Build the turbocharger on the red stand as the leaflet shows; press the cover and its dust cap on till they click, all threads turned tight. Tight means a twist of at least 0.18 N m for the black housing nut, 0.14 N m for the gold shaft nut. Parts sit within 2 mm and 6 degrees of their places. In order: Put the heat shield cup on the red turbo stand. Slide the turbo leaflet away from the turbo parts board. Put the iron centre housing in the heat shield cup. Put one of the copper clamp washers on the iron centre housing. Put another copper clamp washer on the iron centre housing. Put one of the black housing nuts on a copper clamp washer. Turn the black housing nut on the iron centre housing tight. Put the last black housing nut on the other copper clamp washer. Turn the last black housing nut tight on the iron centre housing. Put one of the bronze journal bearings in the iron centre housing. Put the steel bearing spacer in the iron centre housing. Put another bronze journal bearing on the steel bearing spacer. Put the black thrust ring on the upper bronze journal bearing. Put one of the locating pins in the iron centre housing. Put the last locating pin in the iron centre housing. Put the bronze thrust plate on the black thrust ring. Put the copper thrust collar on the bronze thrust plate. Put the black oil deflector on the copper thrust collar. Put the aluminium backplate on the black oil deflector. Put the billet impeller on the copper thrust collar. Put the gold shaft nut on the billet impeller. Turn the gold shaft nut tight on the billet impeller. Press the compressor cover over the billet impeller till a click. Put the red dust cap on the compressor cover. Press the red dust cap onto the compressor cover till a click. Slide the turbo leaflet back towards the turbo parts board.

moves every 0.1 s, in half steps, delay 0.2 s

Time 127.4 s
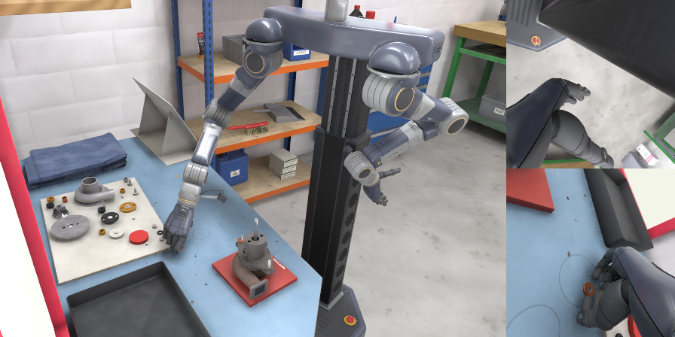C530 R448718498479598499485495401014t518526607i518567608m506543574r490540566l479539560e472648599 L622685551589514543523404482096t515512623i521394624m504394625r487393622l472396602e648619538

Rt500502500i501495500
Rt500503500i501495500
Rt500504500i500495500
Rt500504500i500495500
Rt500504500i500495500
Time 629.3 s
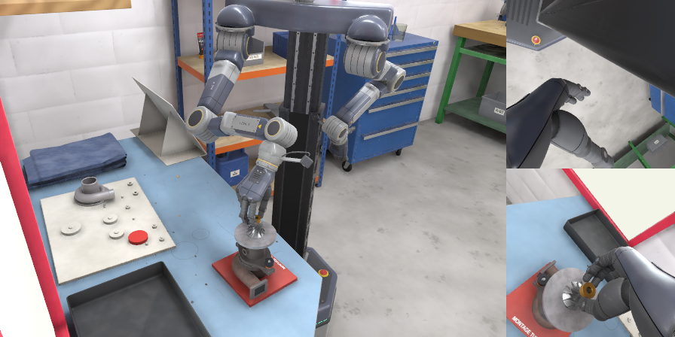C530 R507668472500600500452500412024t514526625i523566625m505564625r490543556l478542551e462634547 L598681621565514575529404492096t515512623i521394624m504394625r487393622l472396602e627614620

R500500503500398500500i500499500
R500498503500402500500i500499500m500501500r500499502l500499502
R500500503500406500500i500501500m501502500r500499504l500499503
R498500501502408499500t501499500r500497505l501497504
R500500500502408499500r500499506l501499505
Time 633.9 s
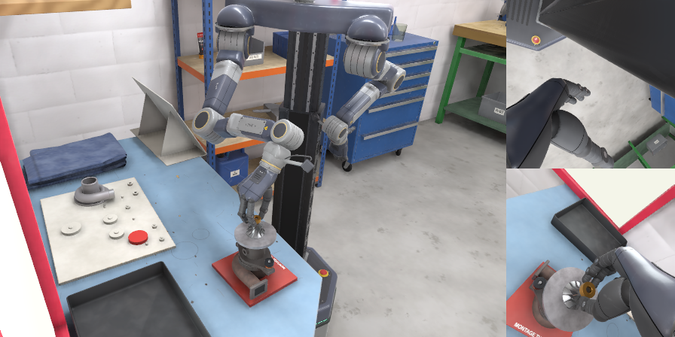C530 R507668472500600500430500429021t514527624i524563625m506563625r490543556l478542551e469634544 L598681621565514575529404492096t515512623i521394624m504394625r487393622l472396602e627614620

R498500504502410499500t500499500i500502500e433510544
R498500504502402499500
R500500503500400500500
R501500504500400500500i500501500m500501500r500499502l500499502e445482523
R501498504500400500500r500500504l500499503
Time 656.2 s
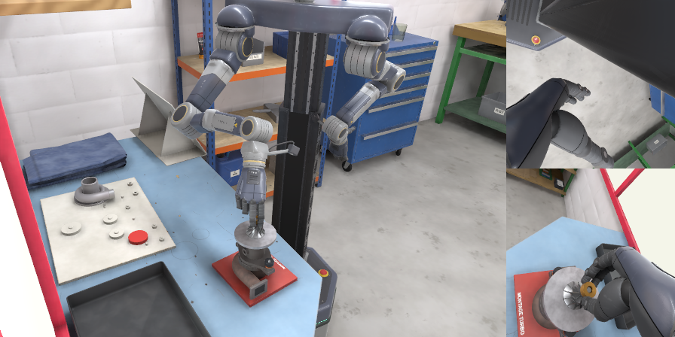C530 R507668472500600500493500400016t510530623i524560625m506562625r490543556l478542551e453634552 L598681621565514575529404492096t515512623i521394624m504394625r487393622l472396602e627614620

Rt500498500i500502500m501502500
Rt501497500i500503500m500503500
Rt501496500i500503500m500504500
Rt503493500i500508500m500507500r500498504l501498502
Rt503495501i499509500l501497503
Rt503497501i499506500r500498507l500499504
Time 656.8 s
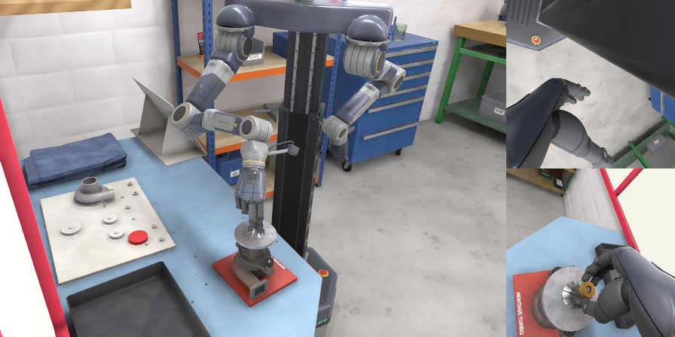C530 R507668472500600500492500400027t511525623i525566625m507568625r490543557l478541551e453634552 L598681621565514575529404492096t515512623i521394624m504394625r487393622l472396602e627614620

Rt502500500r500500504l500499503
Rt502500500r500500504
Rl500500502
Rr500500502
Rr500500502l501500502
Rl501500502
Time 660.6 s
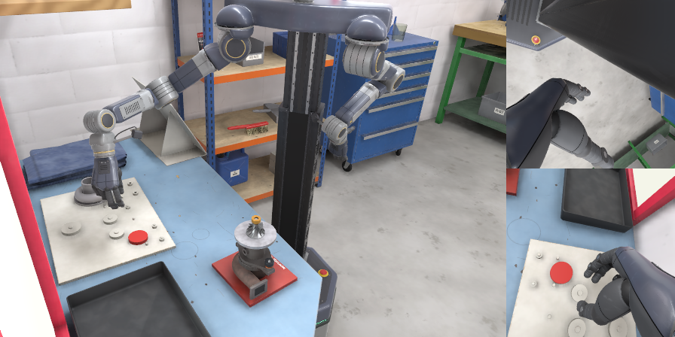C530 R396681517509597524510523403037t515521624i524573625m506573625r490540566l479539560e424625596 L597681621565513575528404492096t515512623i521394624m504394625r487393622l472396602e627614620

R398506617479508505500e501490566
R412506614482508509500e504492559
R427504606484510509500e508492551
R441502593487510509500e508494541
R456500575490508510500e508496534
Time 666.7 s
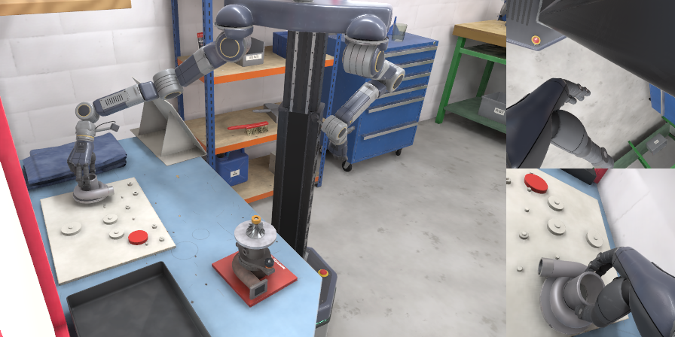C530 R360694562499600498497498400047t515515624i524577625m505578625r490541558l479541553e427624616 L597681621565513575528404493096t515512623i521394624m504394625r487393622l472396602e627614620

R503424500
R503440500
R502460499r499502499
R502480499
hold
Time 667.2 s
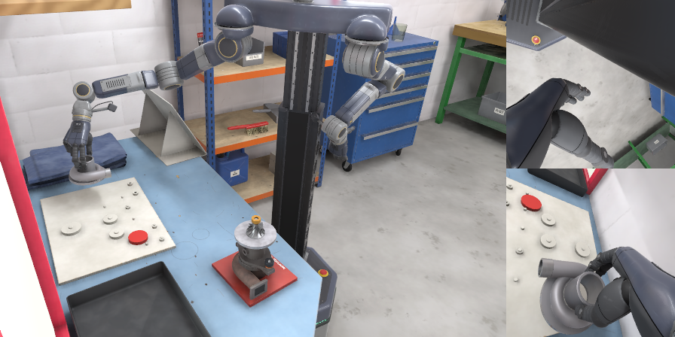C530 R360677562499600498498498400047t515515624i524577625m505578625r490542556l478542551e426620623 L597681621565514575528404493096t515512623i521394624m504394625r487393622l472396602e627614620

hold
L503500500
R503488500e497490500 L503492500e500492500
R503476500e498476501 L503480500e500480500
R503460500e498464501 L503466500e500466500
R503450500e500458500 L503454500e500458500
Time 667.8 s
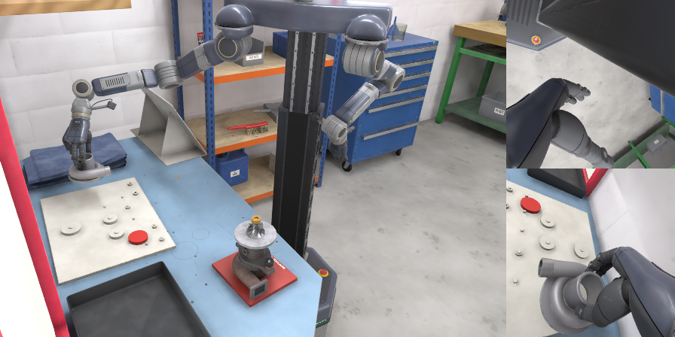C530 R360676562499600498498498400047t515515624i524577625m505578625r490543556l478542551e426617623 L597679621565514575528404493096t515512623i521394624m504394625r487393622l472396602e627611620

R503444500e498454501 L503450500e501454502
R503450500e498456501 L503456500e500458500
R503456500e499460498 L503462500e500462500
R503456500e499460498 L503460500e500462500
R503456498e499460498 L502460499e498462501
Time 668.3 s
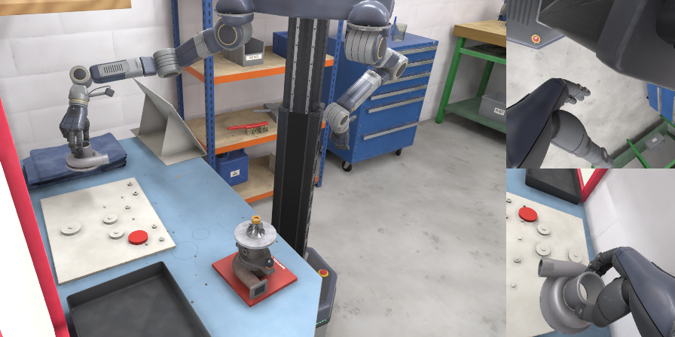C530 R360663562499600498497498400047t515515624i524577625m505578625r490543556l478542551e426605623 L597667621565514575528404493096t515512623i521394624m504394625r487393622l472396602e628599620

R504456499e499460498 L502460499e498462501
R503458500e499460498 L503464500e500462500
R503458500e499460498 L503464500e500462500
R503460500e499460498 L503464500e497462500
R503468500e499462496 L503472500e496466498
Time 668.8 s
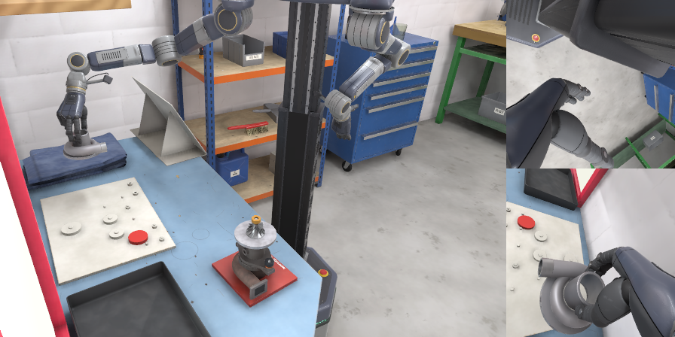C530 R360652562499600498497498400047t515515624i524577625m505578625r490543556l478542551e426594623 L597656621565514575528404493096t515512623i521394624m504394625r487393622l472396602e628588620

hold
hold
hold
hold
R503492500 L503498500
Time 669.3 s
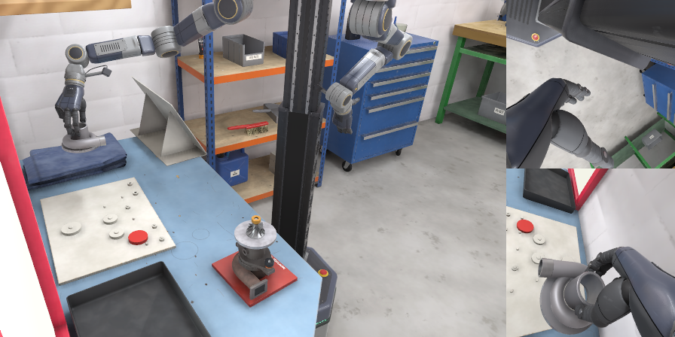C530 R360648562500600498498498400047t515515624i524577625m505578625r490543556l478542551e426590623 L597651621565513575528404493096t515512623i521394624m504394625r487393622l472396602e627584620

R504494499
R523494478500508500500
R547496448500518500500
R562496429500524500500
R571494421500526500500e522522513
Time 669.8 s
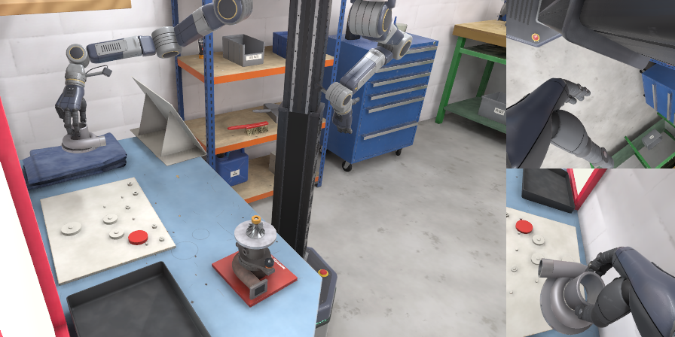C530 R363648558499600499493499400047t515515624i524577625m505578625r490543556l478542551e429593625 L597651621565514575528404493096t515512623i521394624m504394625r487393622l472396602e627584620

R576494417500526500500e516516505
R576494417497528500500e512516496
R574494416497528500500
R576494417499528498500
R579494422500528500500
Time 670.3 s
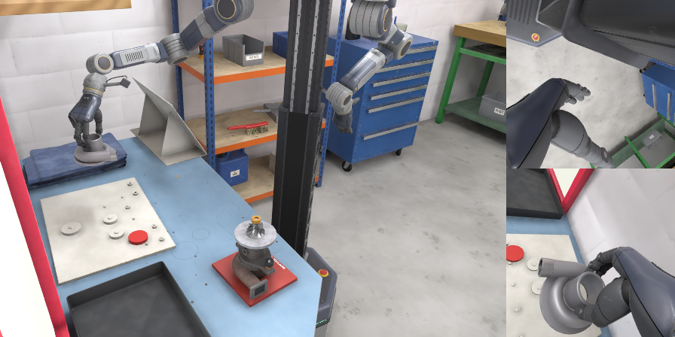C530 R382647536499600499468498405047t515515624i524577625m505578625r490543556l478542551e433598625 L597651621565513575528404493096t515512623i521394624m504394625r487393622l472396602e627584620

R583496427500528500500
R587496433499530498500
R591496438500530500500e515534447
R592494442498528501500e515532442
R595494443498528501500e516530434
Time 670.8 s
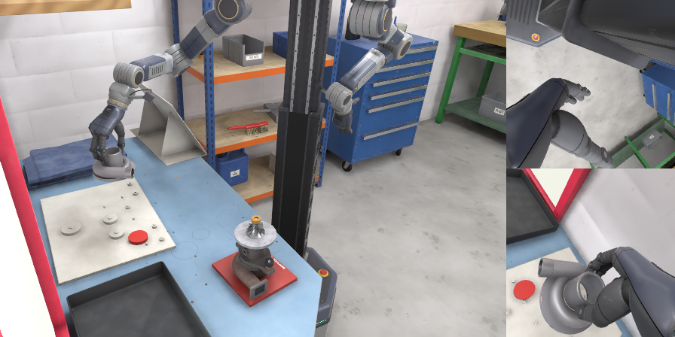C530 R405647515499600499444499417047t515515624i524577625m505578625r490543556l478542551e436607612 L597651621565513575528404493096t515512623i521394624m504394625r487393622l472396602e627584620

R594496446500528500500e514524425
R594496446500528500500e514516418
R594496446500528500500e515508412
R597496446500528500500e517502405
R600496451500528500500e521498403
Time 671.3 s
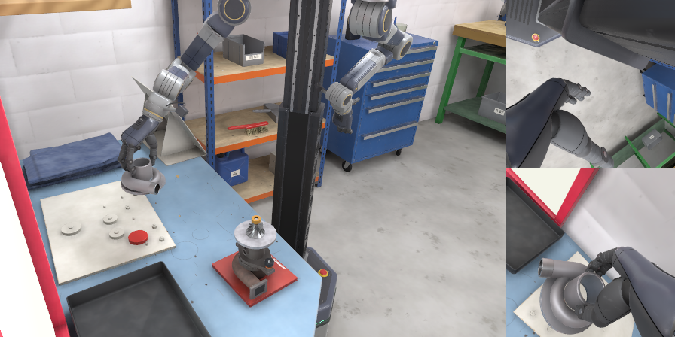C530 R431647500499600499424499435047t515515624i524577625m505578625r490543556l478542551e441613591 L597651621565513575528404493096t515512623i521394624m504394625r487393622l472396602e627584620

R602496457498528501500e528494403
R603496464498528501500e538490407
R606496472500528500500e548488410
R611496478500528500500e554488415
R611496483499526498500e564486421
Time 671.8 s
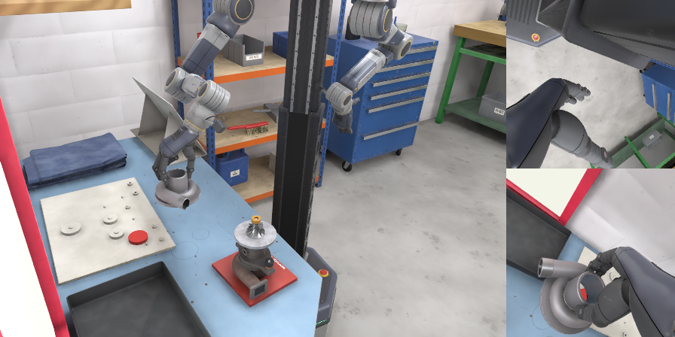C530 R458647487498600500409498458047t515515624i524577625m505578625r490543556l478542551e450611565 L597651621565513575528404492096t515512623i521394624m504394625r487393622l472396602e627584620

R610496484499526498500e570482426
R607496483500526500500e578478430
R595496487500524500500e575478443
R576496492500518500500e561480458
R544496495499510498500
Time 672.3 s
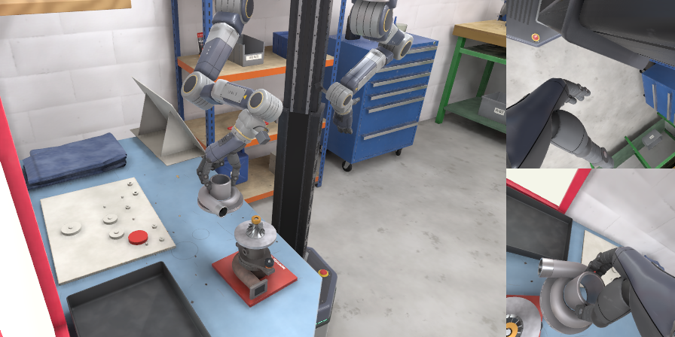C530 R488647482498600500402498483047t515515624i524577625m505578625r490543556l478542551e470606546 L598651621565513575529404492096t515512623i521394624m504394625r487393622l472396602e627584620

hold
R500496503
hold
hold
hold
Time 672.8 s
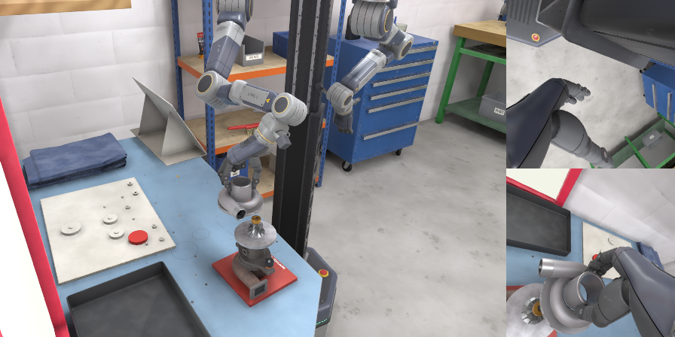C530 R496647481499600500401499490047t515515624i524577625m505578625r490543556l478542551e475605543 L598651621565514575529404492096t515512623i521394624m504394625r487393622l472396602e627584620

R500496503
R496496505
hold
hold
hold
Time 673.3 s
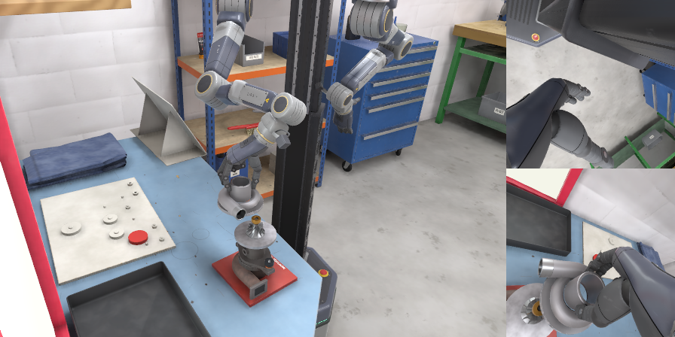C530 R496647481499600500401499490047t515515624i524577625m505578625r490543556l478542551e474605543 L598651621565514575529404492096t515512623i521394624m504394625r487393622l472396602e627584620

R516502491
R529508479
R537510470
R542512469
R535510474498500501500
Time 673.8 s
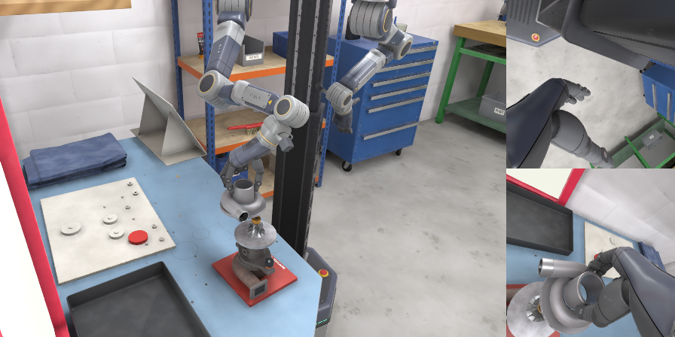C530 R499649477499600500401499489047t515515624i524577625m505578625r490543556l478542551e480602540 L598651621565513575528404492096t515512623i521394624m504394625r487393622l472396602e627584620

R526506481
R514506492
R503508500
R497512502
R497520502
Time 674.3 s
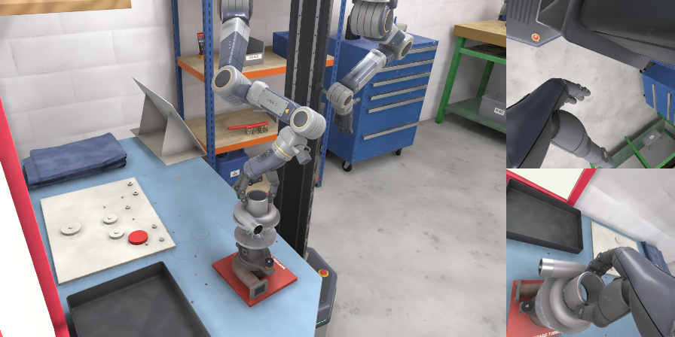C530 R507652472498600500401498490047t515515624i524577625m505578625r490543556l478542551e488599537 L598651621565514575529404492096t515512623i521394624m504394625r487393622l472396602e627584620

R500540503
R500556503i497478495m501479494
R500542503
R500518503
R500504503 L500500503
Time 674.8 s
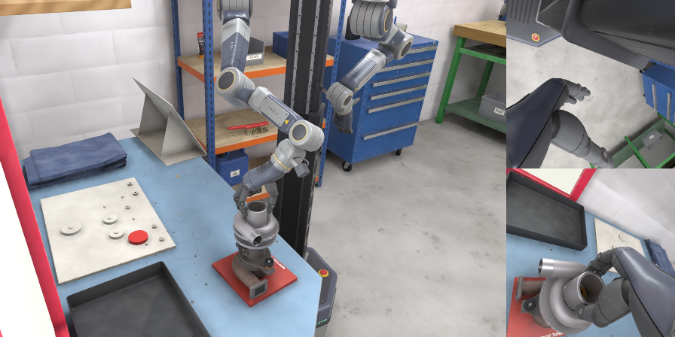C530 R507663472498600500401498489047t515515624i524577625m506578626r490543556l478542551e491600538 L598651621565514575529404492096t515512623i521394624m504394625r487393622l472396602e627584620

R498504504
R498506504
R500506503
hold
R500500503
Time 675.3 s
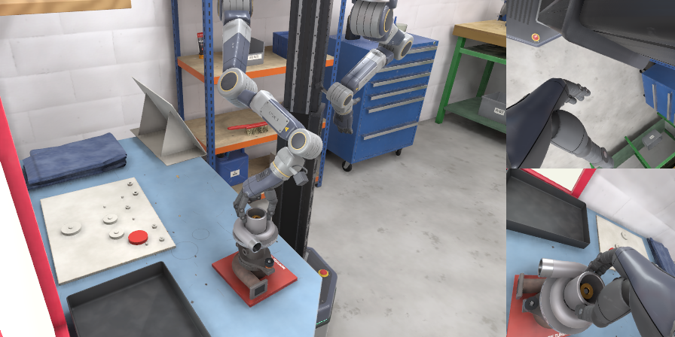C530 R507667472498600500401498489047t515515624i524577625m506578626r490543556l478542551e492601538 L598651621565514575529404492096t515512623i521394624m504394625r487393622l472396602e627584620

hold
hold
R498504501
R498508501
R500514503
R500518503
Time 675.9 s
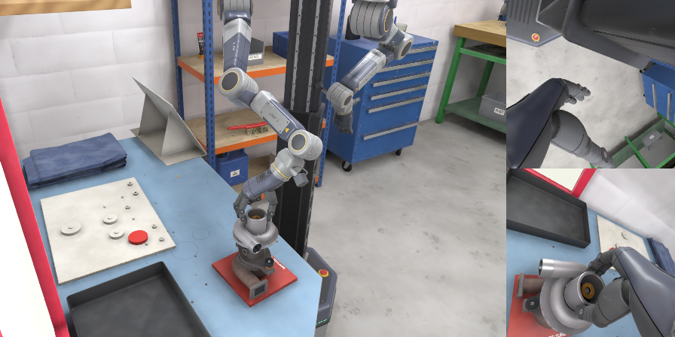C530 R507667472498600500401498490047t515515624i524577625m506578626r490543556l478542551e492600538 L598651621565514575529404493096t515512623i521394624m504394625r487393622l472396602e627584620

R500522503
R498526504
R498530504i498479495
R498532504
R498536504
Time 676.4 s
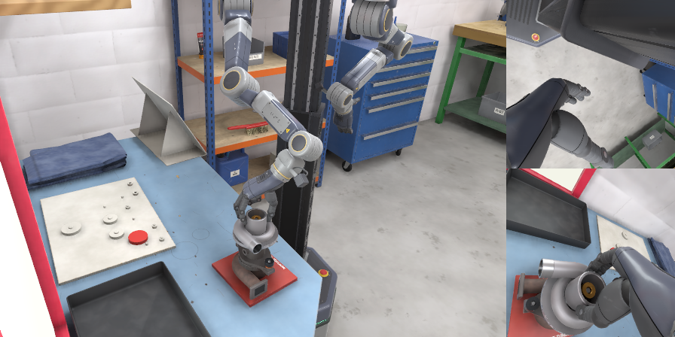C530 R507667472498600499401497490047t514515624i523577625m506578625r490543556l478542551e493600538 L598651621565514575529404493096t515512623i521394624m504394625r487393622l472396602e627584620

R500540503
R500540503
hold
hold
hold
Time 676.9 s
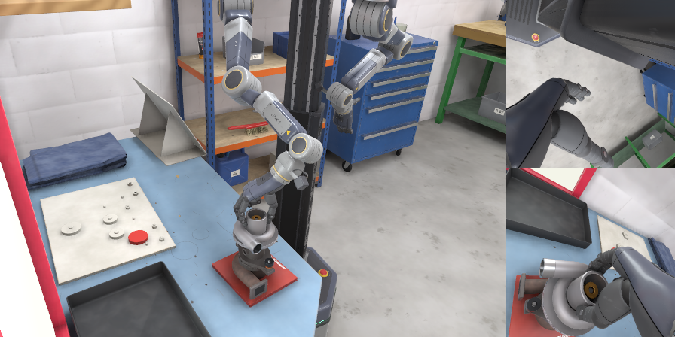C530 R507669471497600498401497490047t514515624i524576625m506578625r490543556l478542551e494600538 L598651622565514575529404493096t515512623i521394624m504394625r487393622l472396602e627584620

hold
R499522506
R499514506
R499506506
R499500506
R499496506
R501492504
R501490504
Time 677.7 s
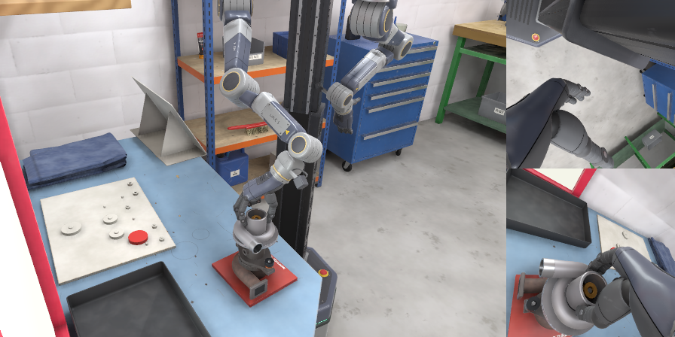C530 R507668471498600500401498490047t514515624i524576625m507578625r490543556l478542551e493601538 L598651621565514575529404492096t515512623i521394624m504394625r487393622l472396602e627584620

R500490503e495494494
hold
hold
hold
hold
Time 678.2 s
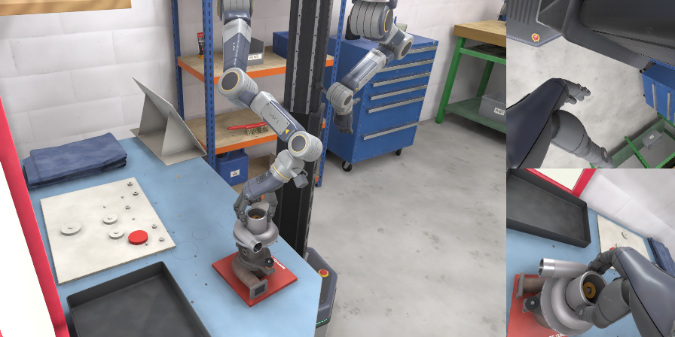C530 R507668472498600500401498490047t514515624i524576625m507578626r490543556l478542551e492600538 L598651621565513575529404492096t515512623i521394624m504394625r487393622l472396602e627584620

R500498503
R500502503
R500502503
hold
hold
R500500503t502522496i499490498m499489497
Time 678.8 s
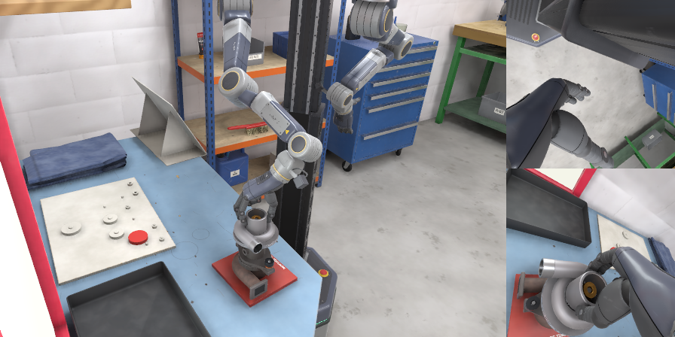C530 R507668472498600500401498489047t514515624i524576625m507578626r490543556l478542551e492600538 L598651621565514575529404492096t515512623i521394624m504394625r487393622l472396602e627584620

Rt499500500i500499500m500499500
Rt500499500i500502500m500501500
Rt500498500i500503500m500503500
Rt500498500i500504500m500504500
Rt500493499i500508500m500508500r500499502l500499501
Rt501489500i500512501m500511500r501496503l501497503
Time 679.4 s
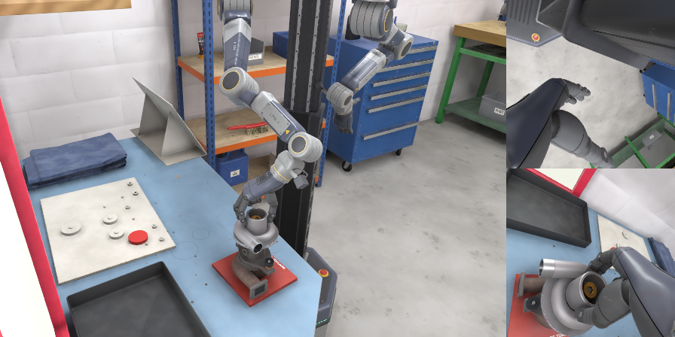C530 R507668472498600500401498489053t514512624i524579625m506581626r490543556l478542551e492600538 L598651621565514575529404492096t515512623i521394624m504394625r487393622l472396602e627584620

Rt501492500i500508500m500507500r500499505l501498505
Rt501497500i500504500r500499504
Rr500500507
R498484504t500501500r500499505l500501503
R498458504r500500504
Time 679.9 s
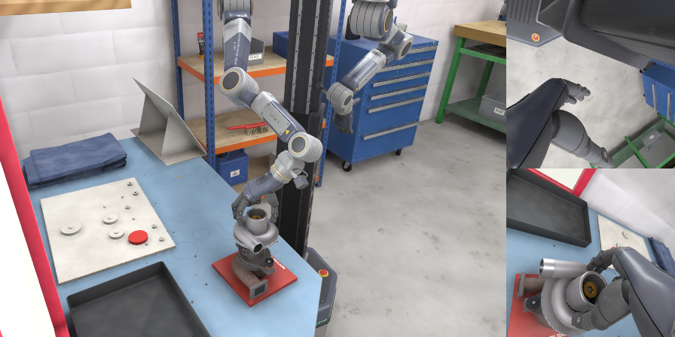C530 R507668472498600500401498489073t515503624i524590625m506590626r490541561l479539556e492600538 L598651621565514575529404492096t515512623i521394624m504394625r487393622l472396602e627584620

R478446497l500500502
R439452488500496500500
R409464485500492500500l500500501
R395474483500490500500l500500501
R392478485500490500500e426502514
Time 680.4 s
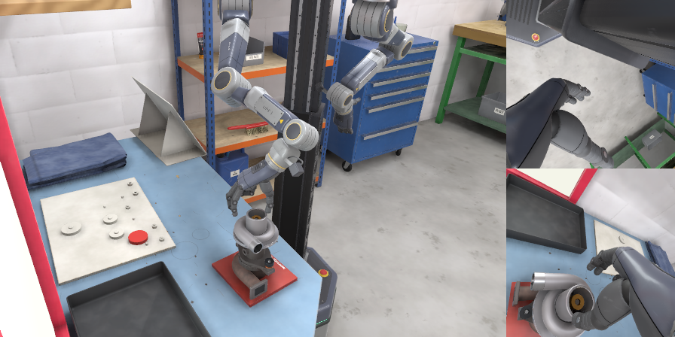C530 R498658470498600500401498487072t515503624i524590625m506590626r490541566l478540558e481601539 L598651621565514575529404492096t515512623i521394624m504394625r487393622l472396602e627584620

R392482495500490500500e427502522
R393486507500490500500l501499501e429510535
R394492518500492500500e432516545
R394496528498492501500e435520553
R396498534498490501500e441520561
